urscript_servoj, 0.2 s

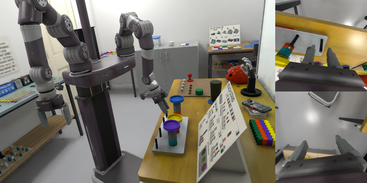R joints 66 29 10 133 -1 8 -13, 174 -445 982, 0 -1 -100, 78 62 0, 94. L joints -23 44 52 93 32 -30 12, 381 115 814, 37 13 -92, -34 94 0, 41. Torso joints 806. Base. Camera 930 -759 1364, -61 70 -37, 78 61 -13
servoj([1.1514, 0.5125, 0.1687, 2.3206, -0.0163, 0.1316, -0.2355]) # right
rq_move(0) # right
servoj([-0.4089, 0.7649, 0.9110, 1.6171, 0.5671, -0.5303, 0.2135]) # left
rq_move(145) # left
set_torso([0.806])
set_base([0.000, 0.000, 0.0000])

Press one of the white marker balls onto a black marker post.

servoj([1.1519, 0.5121, 0.1689, 2.3213, -0.0157, 0.1309, -0.2367]) # right
servoj([-0.4141, 0.6281, 0.9046, 1.7441, 0.5894, -0.5153, 0.1952]) # left
